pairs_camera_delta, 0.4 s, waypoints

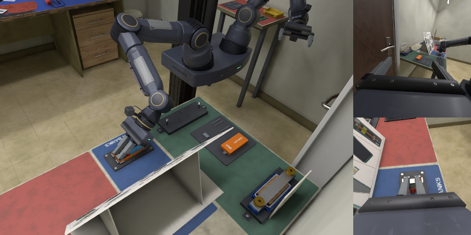R -192 121 815, -63 77 6, -64 -56 52, 16. L 507 -331 1039, -40 67 -63, -92 -32 24, 110. Camera 690, 7 -72 -69

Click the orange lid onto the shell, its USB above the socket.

R: position x=+2 y=-10 z=-9 rotation rx=+0.1 ry=+0.1 rz=-0.1 grip=+12 | L: position x=+0 y=+0 z=+0 rotation rx=-0.1 ry=+0.0 rz=+0.0
